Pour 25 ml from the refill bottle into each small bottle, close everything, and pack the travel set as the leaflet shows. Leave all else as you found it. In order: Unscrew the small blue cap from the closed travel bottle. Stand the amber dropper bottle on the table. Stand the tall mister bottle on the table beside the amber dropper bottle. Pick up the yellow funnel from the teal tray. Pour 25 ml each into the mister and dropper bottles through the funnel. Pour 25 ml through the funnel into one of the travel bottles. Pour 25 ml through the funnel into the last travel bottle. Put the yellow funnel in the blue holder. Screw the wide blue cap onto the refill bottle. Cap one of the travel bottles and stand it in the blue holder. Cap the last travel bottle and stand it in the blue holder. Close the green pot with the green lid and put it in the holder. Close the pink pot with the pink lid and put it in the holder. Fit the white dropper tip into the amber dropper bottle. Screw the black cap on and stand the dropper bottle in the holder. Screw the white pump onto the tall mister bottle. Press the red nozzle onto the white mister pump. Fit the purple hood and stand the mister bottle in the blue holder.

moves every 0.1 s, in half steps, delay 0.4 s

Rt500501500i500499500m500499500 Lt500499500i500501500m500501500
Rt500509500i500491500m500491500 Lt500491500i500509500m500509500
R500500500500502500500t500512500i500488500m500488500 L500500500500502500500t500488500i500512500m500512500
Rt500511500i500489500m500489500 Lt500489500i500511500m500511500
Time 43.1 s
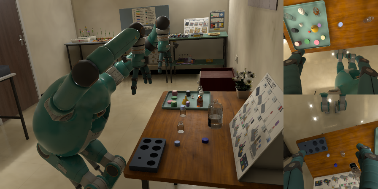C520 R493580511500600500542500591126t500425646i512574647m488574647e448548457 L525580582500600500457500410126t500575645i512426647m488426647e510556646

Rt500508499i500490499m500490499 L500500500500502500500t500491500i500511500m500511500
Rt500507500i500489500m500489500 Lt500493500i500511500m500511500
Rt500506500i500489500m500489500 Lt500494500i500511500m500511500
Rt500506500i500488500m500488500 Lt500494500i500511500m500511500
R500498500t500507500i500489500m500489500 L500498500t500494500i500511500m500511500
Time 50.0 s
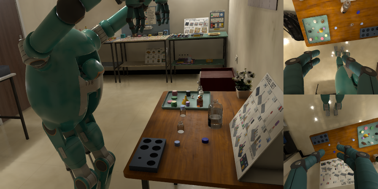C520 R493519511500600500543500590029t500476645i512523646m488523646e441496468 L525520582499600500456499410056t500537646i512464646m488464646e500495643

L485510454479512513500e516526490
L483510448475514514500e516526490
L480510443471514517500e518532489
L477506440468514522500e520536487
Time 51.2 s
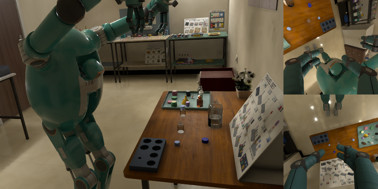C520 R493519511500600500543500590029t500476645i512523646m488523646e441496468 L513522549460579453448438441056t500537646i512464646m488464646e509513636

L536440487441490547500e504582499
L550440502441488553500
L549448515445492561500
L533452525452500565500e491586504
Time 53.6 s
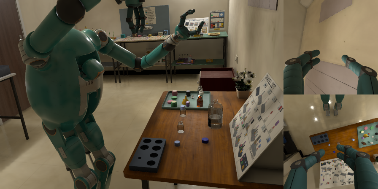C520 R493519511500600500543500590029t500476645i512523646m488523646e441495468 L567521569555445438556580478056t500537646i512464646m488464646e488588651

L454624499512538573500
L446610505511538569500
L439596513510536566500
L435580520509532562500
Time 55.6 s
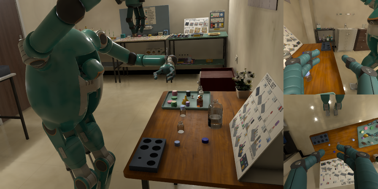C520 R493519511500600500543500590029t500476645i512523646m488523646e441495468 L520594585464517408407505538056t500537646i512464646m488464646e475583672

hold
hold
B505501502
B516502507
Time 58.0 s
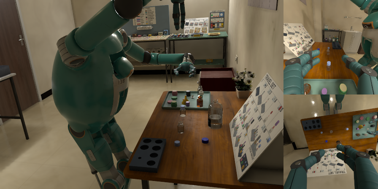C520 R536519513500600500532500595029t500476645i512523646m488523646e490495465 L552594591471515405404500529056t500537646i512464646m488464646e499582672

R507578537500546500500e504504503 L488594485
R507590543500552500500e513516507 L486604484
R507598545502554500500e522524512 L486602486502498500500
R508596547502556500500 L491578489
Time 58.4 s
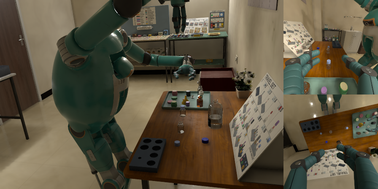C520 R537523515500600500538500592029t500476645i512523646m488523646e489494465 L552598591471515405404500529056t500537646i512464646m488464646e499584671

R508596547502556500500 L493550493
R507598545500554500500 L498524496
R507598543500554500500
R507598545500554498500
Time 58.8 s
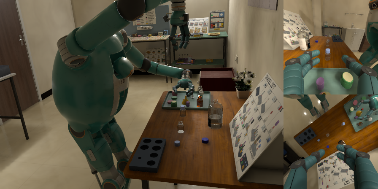C520 R539544525500600500573500568029t500476645i512523646m488523646e492497466 L549621587472514405404500529056t500537646i512464646m488464646e497593664

R507596545502552498500 L498500500
R507598543502552500500
R507598541500552500500 L500500500
R507598543500552500500
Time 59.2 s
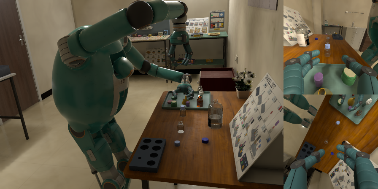C520 R540566535500600500595500533029t500476645i512523646m488523646e498505472 L548626586472515405404500528056t500537646i512464646m488464646e496595662

R507598543502552498500
R507598541502550498500e518550546
R507598541500550500500e514550551
R507594539500548500500e510554551
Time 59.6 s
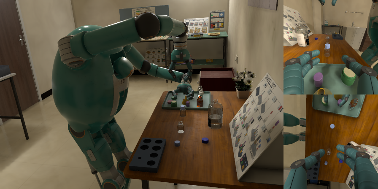C520 R542588545500600499600500494029t500476645i512523646m488523646e504515480 L548626586472515405404500528056t500537646i512464646m488464646e496595662

R506588536500544498500e505554546
R505564528500534498500e502542536
R502542518500520500500e501528522
R501520508502510498500
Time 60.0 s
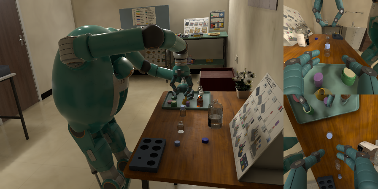C520 R544610554499600500590501456029t500476645i512523646m488523646e508527491 L548626586472515405404500528056t500537646i512464646m488464646e496595662

hold
R502498500500500500500
hold
hold
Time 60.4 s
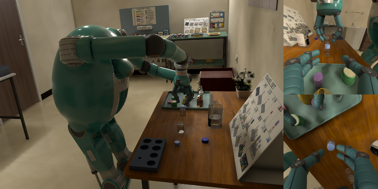C520 R544622559499600500578500438029t500476645i512523646m488523646e509536499 L548626586472515405404500528056t500537646i512464646m488464646e496595662

R498516500
R498530500
R498532502
R500524502
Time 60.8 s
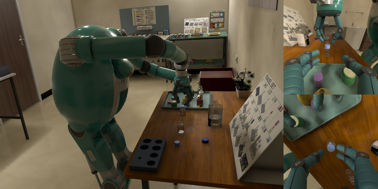C520 R545622560500600500578500437029t500476645i512523646m488523646e509537499 L548626586472515405404500528056t500537646i512464646m488464646e496595662

R498514500
hold
R500500500
hold
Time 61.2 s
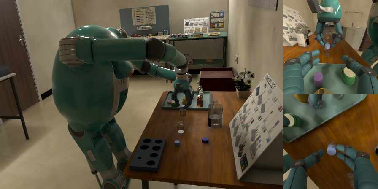C520 R544628560500600500578500437029t500476645i512523646m488523646e509540500 L548626586472515405404500528056t500537646i512464646m488464646e496595662

Rt500504500i500497500m500497500
R500500500500502500500i500496500m500496500
Rt500504500i500496500m500496500
Rt500504500i500496500m500496500
R500500500500498500500t500504500i500496500m500496500
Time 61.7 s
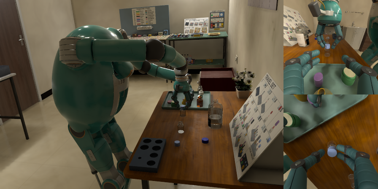C520 R544629560500600500578500437029t500476645i512523646m488523646e509541501 L548626586472515405404500528056t500537646i512464646m488464646e496595662

Rt500504500i500496500m500496500
Rt500499500i500499500m500496500
Rt500505498i500497499m500497499
Rt500515494i500489496m500490496
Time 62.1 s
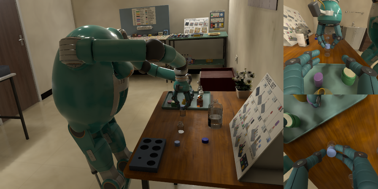C520 R544629560500600500577500437020t500481645i512518646m488518646e509541501 L548626586472515405404500528056t500537646i512464646m488464646e496595662

Rt500524489i500483493m500484493
Rt500518492i500486495m500487495
Ri500485495m500487495
R500498498t500516493i500485494 L500498498t500499500
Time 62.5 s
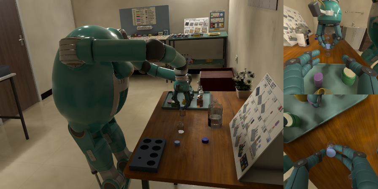C520 R544629560500600500578500437017t500482645i512517646m488516647e509541501 L548626586472515405404500528056t500537646i512464646m488464646e496595662

R495486493500498500500 L496490486t500496499i500503500m500503500
R488468485500496500500 L490482471t500499500i500500501m500500501
R475450473500492500500 L481476444t500496500i500503500m500503500
R465440462500490500500e496442446 L472476421t500501500i500500501m500500501
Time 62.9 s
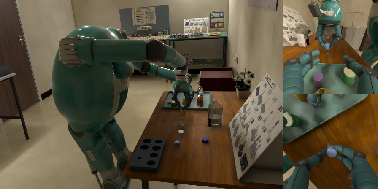C520 R544629560500600500578500437014t500485644i512517646m488515646e509541501 L548626586472515405404500528056t500537646i512464646m488464646e496595662

R468446466500492500500t500518492i500484493m500486494 L469490407t500501500i500501500m500501500
R477464477500494502500t500520490i500482492m500484493 L469506407i500499500m500499500
R486484488500496502500t500521490i500481492m500483493 L474514415
Rt500522489m500483493 L479512428e507518471
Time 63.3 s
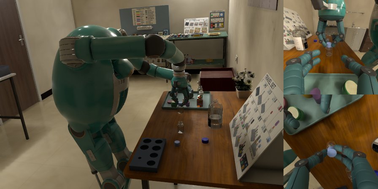C520 R540621555500600500581500441014t500485645i512516646m488515646e509536495 L545622577472515405404500529052t500534645i512466647m488466647e495596662

Ri500480492m500482493 L484508448
Rt500523489 L490506467
Rt500523488i500479491m500482492 L494502485
hold
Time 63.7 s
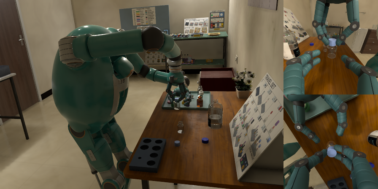C520 R536614551500600500583500444013t500485645i512516646m488515646e508528487 L539623558472515405404500529053t500536645i512465647m488465647e494601655

hold
hold
R500500500498502500500t500525487i500478490m500480491 L496496500t500495500i500505500m500505500
R500500500498502498500i500477490 L494492501
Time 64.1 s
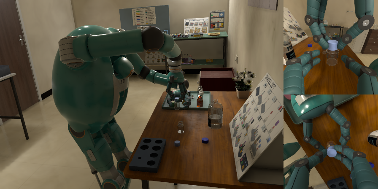C520 R536614551500600500583500444013t500485644i512516646m488515646e508528487 L537624552472515405404500528054t500536645i512465647m488465647e495603652

R500500502498500498500 L496494502i500505500m500505500
Lt500495500i500505500m500505500
R500500500500498500500 Lt500495500i500505500m500505500
Lt500495500i500506500m500506500
Lt500495500i500506500m500506500
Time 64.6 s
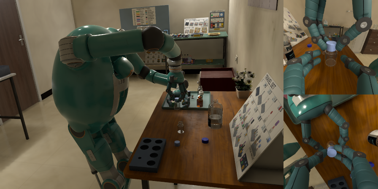C520 R536614551501600499582499443013t500485644i512516646m488515646e508528487 L536623552472515405404500528048t500533645i512468647m488468647e495603653

Lt500495500i500506500m500506500
Lt500495500i500506500m500506500
R500500500500494500500 Lt500495500i500501500m500506500
R500500500500466500500 Lt500495499i500505499m500505499
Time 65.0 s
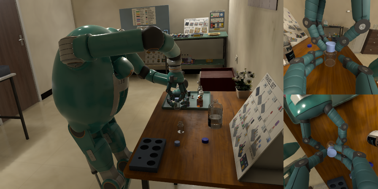C520 R536614551501600499583499444013t500485644i512516646m488515646e508528488 L536623552472515405404500528037t500527645i512473647m488473647e494603653

R500500498500438500500 Lt500484494i500513495m500513495
R500500498500424500500e500502496 Lt500474488i500521492m500520492
R500500498500422500500 Lt500471485i500522491m500521491
R502500498500420500500 L498500500t500469485i500522492m500521492
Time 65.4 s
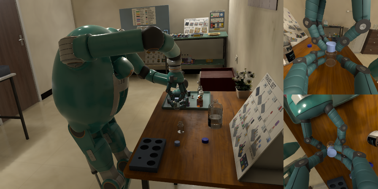C520 R536614551501600499584499446013t500485644i512516646m488515646e508528488 L536623552472515405404500528028t500523646i512477647m488478647e494603653

R502500498500418500500
R502500498500408500500e499502494 Lt500470485
R502500498500400500500
R502500500500396500500
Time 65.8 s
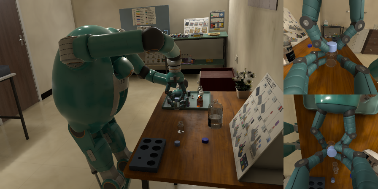C520 R536614551501600499600499495013t500485644i512516646m488514646e508529486 L536623552472515405404500528025t500522646i512480646m488481646e494603653

R502500500502394500500e499504494
R502500500502394500500
R500500500500394500500
R500500500500394500500
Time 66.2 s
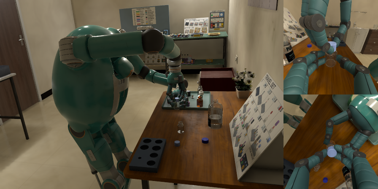C520 R536614550501600500581499559013t500485644i512516646m488514646e508530485 L536623552472515405404500528024t500521645i512479646m488480646e494603653

R502500500500394500500e500502500
R502500500500394500500
R500500502500394498500
R500500502500394500500e500504502
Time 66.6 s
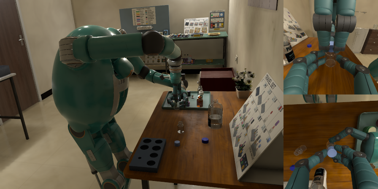C520 R536614550500600502514498599013t500485644i512516646m488514646e507532484 L536623552472515405404500528024t500521645i512479646m488480646e494603653

R500500502500394500500
R500500502500394500500
R500500502500394500500e500502504
R500500502500394500500
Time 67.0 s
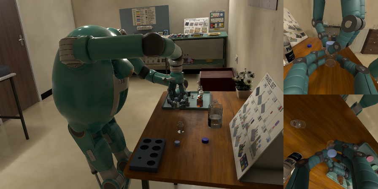C520 R537614550499600502447498585013t500485644i512516646m488514646e507533484 L536623552472515405404500528024t500521645i512479646m488480646e494603653

R498500500500394498500
R498500500500394500500e500502502
R498500500500402500500
R500500502500440500500
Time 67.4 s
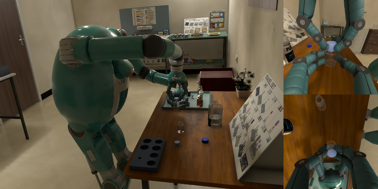C520 R537614551498600501402498521013t500485644i512516646m488514646e508534485 L536623552472515405404500528024t500521645i512479646m488480646e494603653

R500500500500478500500
hold
hold
R500500500500502500500 Lt500478491i500518494m500517494
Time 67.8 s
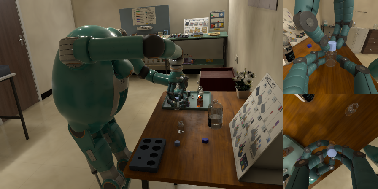C520 R537614551498600499417498445013t500485644i512516646m488514646e508535485 L536623552472515405404500528024t500521645i512479646m488480646e494603653

L500500500500502498500t500492497i500506498m500506498
Ri500477489 Lt500501500i500499500m500499500
L500500500500500502500t500502500i500498500m500498500
Lt500503500i500497500m500497500
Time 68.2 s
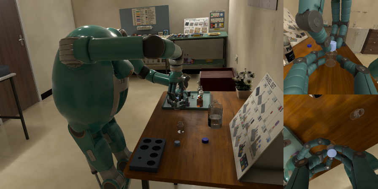C520 R537614551498600499428498431013t500485644i512516646m488514646e508535485 L536623552472515405404500528024t500521645i512479646m488480646e494603653

L500500502t500504500i500496500m500496500
R498500498500514500500 L503498512t500508500i500493500m500492500
R497502494500532500500 L507498521t500506500m500494500
R495504489500556498500e497494488 L510498529
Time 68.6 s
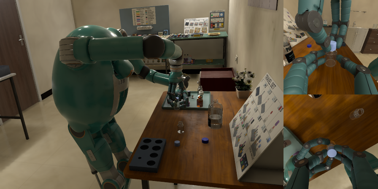C520 R537614551498600499428498431013t500485644i512516646m488514646e508535485 L536623552472515405404500529029t500523645i512477647m488478647e495603653

R492504485500578498500e496490486 L510498531i500499500
R492504485500590498500 L507502523
R490508483500598500500 L503506512
R490506481500600500500
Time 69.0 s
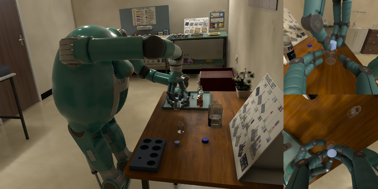C520 R536614550498600499420498440013t500485644i512516646m488514646e508535485 L536622554472515405404500529041t500530645i512471647m488471647e494602654

R492506481500600500500e496494484
R490508483500598500500
R490510483498600500500
R490512483498600500500
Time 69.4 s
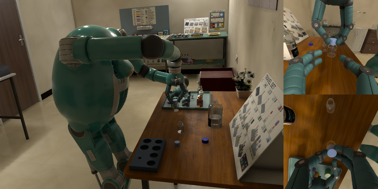C520 R534615547499600500400499501013t500485644i512516646m488514646e507534481 L538623559472515405404500529044t500531645i512470647m488470647e494601656

R492512483500598498500e496500484
R490514481500598498500e496500482
R490516481500600500500e494504483
R490516483502600500500e494508483
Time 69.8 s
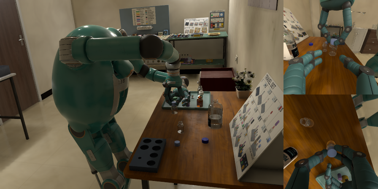C520 R532617543500600500428500569013t500485644i512516646m488514646e506534477 L538623559472515405404500529044t500531645i512470647m488470647e494601656

R492516483502600500500e494508483
R490520483502598500500
R492518483500598500500
R492520485500588500500
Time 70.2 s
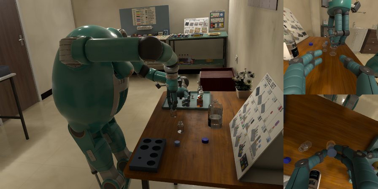C520 R530620539500600500494500600013t500485644i512516646m488514646e505535474 L538623559472515405404500529044t500531645i512470647m488470647e494601656

R492520487502572500500
R495518493502546500500
R498516496500522500500
R500512498500508500500e500500504
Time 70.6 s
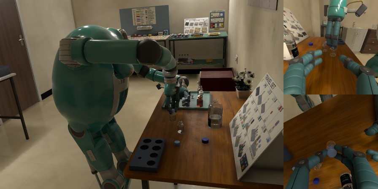C520 R528624535501600500564499577013t500485644i512516646m488514646e503538470 L538623559472515405404500529044t500531645i512470647m488470647e494601656

R500508500500502500500
hold
hold
R498502500
